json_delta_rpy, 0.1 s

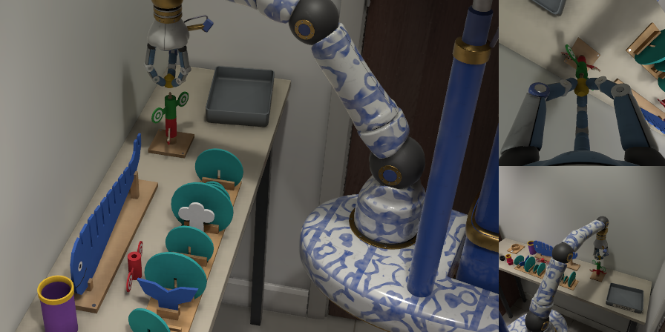R 588 5 181, 0 0 -100, -33 94 0, 16, tips 0 -16 146, 13 8 146, -14 9 146. Base. Camera -233 1362 1135, 33 -73 -60, -90 -44 3

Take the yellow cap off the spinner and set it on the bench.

{"arm": {"position": {"x": -8.2, "y": 0.9, "z": 6.5}}}
